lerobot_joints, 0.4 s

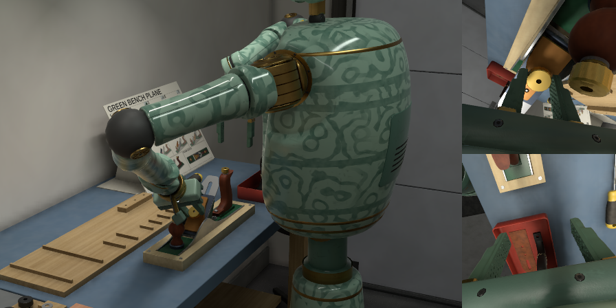R joints 102 47 -111 131 109 -88 20, 374 -177 1073, 1 1 -100, 100 1 1, 80. L joints 79 57 -120 121 102 -21 157, 345 116 970, -1 -72 -69, 94 23 -26, 30. Torso joints 457. Base. Camera -453 1501 1616, 43 -85 -30, -89 -45 0
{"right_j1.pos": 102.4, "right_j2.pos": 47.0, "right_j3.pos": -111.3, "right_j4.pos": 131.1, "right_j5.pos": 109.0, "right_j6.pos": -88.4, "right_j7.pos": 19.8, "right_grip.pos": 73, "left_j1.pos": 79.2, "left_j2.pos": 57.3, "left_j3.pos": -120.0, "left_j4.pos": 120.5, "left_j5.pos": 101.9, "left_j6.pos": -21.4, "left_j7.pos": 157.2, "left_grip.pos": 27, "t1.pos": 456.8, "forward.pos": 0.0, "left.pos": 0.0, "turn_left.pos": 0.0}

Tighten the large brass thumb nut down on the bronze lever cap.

{"right_j1.pos": 102.4, "right_j2.pos": 47.0, "right_j3.pos": -111.3, "right_j4.pos": 131.0, "right_j5.pos": 109.0, "right_j6.pos": -88.4, "right_j7.pos": 19.7, "right_grip.pos": 73, "left_j1.pos": 70.9, "left_j2.pos": 59.5, "left_j3.pos": -109.8, "left_j4.pos": 120.8, "left_j5.pos": 98.2, "left_j6.pos": -27.1, "left_j7.pos": 117.6, "left_grip.pos": 0, "t1.pos": 456.8, "forward.pos": 0.1, "left.pos": 0.0, "turn_left.pos": 0.0}
